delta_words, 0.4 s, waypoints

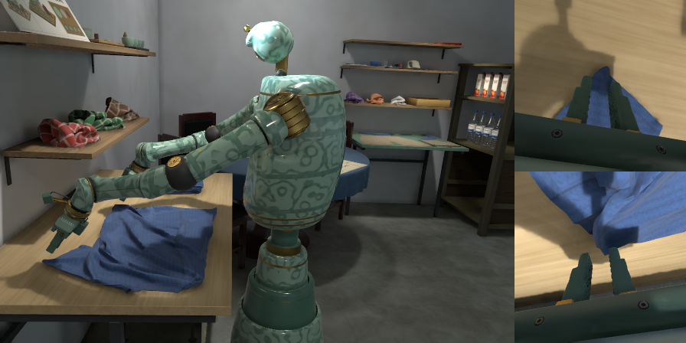R -510 533 1491, -46 89 -6, 10 -2 -99, 22. L -566 534 1043, -55 84 -2, -5 -1 100, 22. Base. Camera 1397, 1 26 97, 100 -5 0

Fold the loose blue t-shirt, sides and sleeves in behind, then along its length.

R right 58 up 50 away 17 tipaway 9 ccw 22 tipright 7 open 3 L right 87 up 64 near 25 tipnear 8 cw 20 tipright 10 open 3
